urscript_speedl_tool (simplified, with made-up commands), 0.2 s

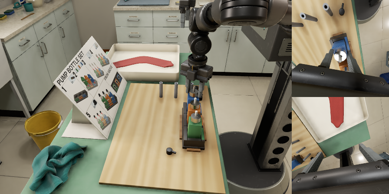R 190 394 1203, 0 100 0, 34 0 94, 110. L 172 530 754, 0 100 0, 80 0 -61, 42. Camera 668, -2 59 81, 100 4 0

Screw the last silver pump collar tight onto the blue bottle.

right: speedl(in_tool([0.000, 0.000, 0.000, 0.00, 0.00, 0.00]), a=5)
right: rq_move(0)
left: speedl(in_tool([0.000, 0.000, 0.000, -0.01, 0.00, -2.00]), a=5)
left: rq_move(157)
